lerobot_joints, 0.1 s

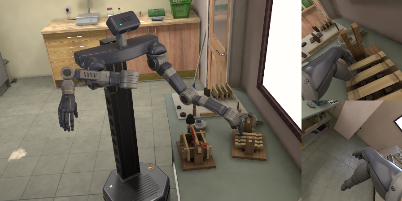R joints -11 106 65 121 -80 -97 -78, 322 -440 1150, 0 0 -100, 85 -53 0, 96, tips 15 -12 123, 21 106 124, 4 106 125, -13 107 122, -28 104 102. L joints 17 57 -10 26 -31 -92 130, 578 478 836, 20 21 -96, 70 -71 -1, 16, tips 15 -30 124, 23 -61 126, 6 -61 126, -10 -43 56, -22 -41 51. Torso joints 609. Base. Camera 1590 -725 1908, -76 44 -48, 53 85 -7
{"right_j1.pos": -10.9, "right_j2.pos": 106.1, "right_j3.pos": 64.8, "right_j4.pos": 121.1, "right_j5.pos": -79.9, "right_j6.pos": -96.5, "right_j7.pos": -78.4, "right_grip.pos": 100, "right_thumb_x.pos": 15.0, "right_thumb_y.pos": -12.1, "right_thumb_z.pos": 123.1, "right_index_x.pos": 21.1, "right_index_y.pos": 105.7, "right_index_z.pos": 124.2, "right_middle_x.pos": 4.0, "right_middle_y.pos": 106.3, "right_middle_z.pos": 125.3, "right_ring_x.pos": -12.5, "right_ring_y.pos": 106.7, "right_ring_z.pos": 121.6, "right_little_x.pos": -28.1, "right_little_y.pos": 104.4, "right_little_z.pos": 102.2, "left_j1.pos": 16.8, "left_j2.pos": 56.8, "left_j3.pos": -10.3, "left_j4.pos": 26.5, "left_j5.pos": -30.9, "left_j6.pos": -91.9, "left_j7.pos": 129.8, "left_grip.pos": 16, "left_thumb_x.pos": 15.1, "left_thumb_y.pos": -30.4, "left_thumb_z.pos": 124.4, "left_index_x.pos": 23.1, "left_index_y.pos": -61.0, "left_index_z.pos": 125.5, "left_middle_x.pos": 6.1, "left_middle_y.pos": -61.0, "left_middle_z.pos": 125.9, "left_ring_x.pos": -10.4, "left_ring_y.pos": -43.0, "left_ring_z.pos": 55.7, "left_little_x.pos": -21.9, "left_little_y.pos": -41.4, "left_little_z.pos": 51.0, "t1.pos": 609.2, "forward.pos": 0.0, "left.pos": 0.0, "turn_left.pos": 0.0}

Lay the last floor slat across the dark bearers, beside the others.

{"right_j1.pos": -10.9, "right_j2.pos": 106.1, "right_j3.pos": 64.8, "right_j4.pos": 121.1, "right_j5.pos": -79.9, "right_j6.pos": -96.5, "right_j7.pos": -78.4, "right_grip.pos": 100, "right_thumb_x.pos": 14.9, "right_thumb_y.pos": -12.0, "right_thumb_z.pos": 123.1, "right_index_x.pos": 21.1, "right_index_y.pos": 105.6, "right_index_z.pos": 124.3, "right_middle_x.pos": 3.9, "right_middle_y.pos": 106.3, "right_middle_z.pos": 125.3, "right_ring_x.pos": -12.6, "right_ring_y.pos": 106.7, "right_ring_z.pos": 121.6, "right_little_x.pos": -28.1, "right_little_y.pos": 104.3, "right_little_z.pos": 102.2, "left_j1.pos": 17.0, "left_j2.pos": 56.3, "left_j3.pos": -10.4, "left_j4.pos": 27.3, "left_j5.pos": -30.9, "left_j6.pos": -92.2, "left_j7.pos": 129.6, "left_grip.pos": 17, "left_thumb_x.pos": 15.2, "left_thumb_y.pos": -29.7, "left_thumb_z.pos": 124.3, "left_index_x.pos": 23.1, "left_index_y.pos": -63.0, "left_index_z.pos": 125.5, "left_middle_x.pos": 6.1, "left_middle_y.pos": -63.0, "left_middle_z.pos": 125.9, "left_ring_x.pos": -10.1, "left_ring_y.pos": -42.5, "left_ring_z.pos": 55.7, "left_little_x.pos": -21.5, "left_little_y.pos": -41.4, "left_little_z.pos": 50.9, "t1.pos": 609.2, "forward.pos": 0.0, "left.pos": -0.1, "turn_left.pos": 0.0}
